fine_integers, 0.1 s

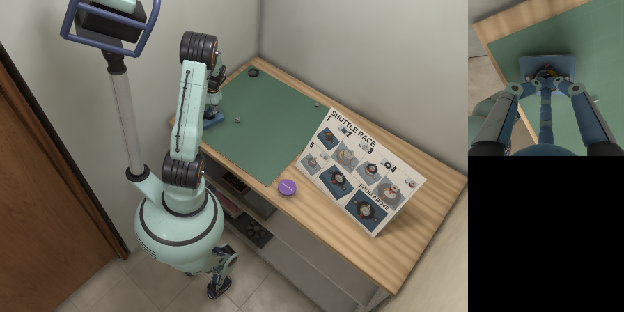R 355 280 75, -2 16 -99, 70 -70 -13, 0, tips 0 -8 146, 7 4 146, -7 4 146. Base. Camera -386 -577 1281, 43 40 -81, 69 -73 0
35490,27986,7475,-27625,-11259,-587,0,0,-756,14616,675,367,14596,-729,414,14643,0,0,0

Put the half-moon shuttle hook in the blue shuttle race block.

35421,27768,7474,-27697,-11295,-636,0,0,-393,14429,275,67,14396,-153,98,14329,-16,3,0
